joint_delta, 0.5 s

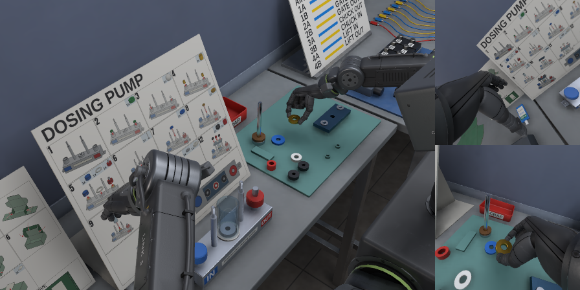R joints 108 79 -120 102 91 -33 38, 537 -360 90, 7 43 -90, 99 -15 0, 18, tips 13 18 104, 12 59 105, 6 38 53, -9 35 47, -18 36 43. L joints 161 69 -133 124 94 -74 50, 438 277 302, 0 0 -100, -100 0 0, 81, tips 13 10 103, 18 -89 104, 3 -90 105, -11 -90 102, -24 -88 86. Torso joints 691. Base. Camera -7 587 934, 50 -56 -66, -76 -65 -2

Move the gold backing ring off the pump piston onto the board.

R416490478472496600474485t501512497i502487497r500499501l500500500 B500500500
